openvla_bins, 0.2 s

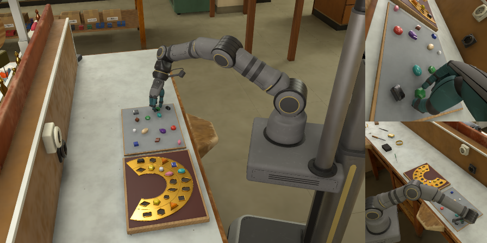R -101 -57 1478, 3 82 57, -50 51 -70, 14, tips 13 20 104, 12 57 105, 5 36 62. Base. Camera 808, -3 -82 -57

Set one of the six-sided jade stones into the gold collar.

128 128 128 128 128 128 26 128 129 128 129 128 128 128 128 128 128 128 128
